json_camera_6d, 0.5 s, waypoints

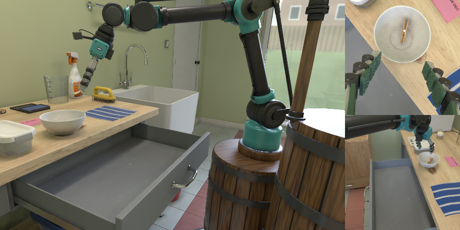R -310 -108 807, -44 89 15, -25 -28 93, 70. Camera 465, 5 -96 -28
{"arm": {"position": [-0.310, -0.108, 0.807], "rotation": [-0.864, -0.367, -0.346, -0.253, -0.278, 0.927], "gripper": 0.070}}

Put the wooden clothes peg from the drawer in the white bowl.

{"arm": {"position": [-0.308, -0.110, 0.807], "rotation": [-0.865, -0.365, -0.345, -0.253, -0.277, 0.927], "gripper": 0.070}}
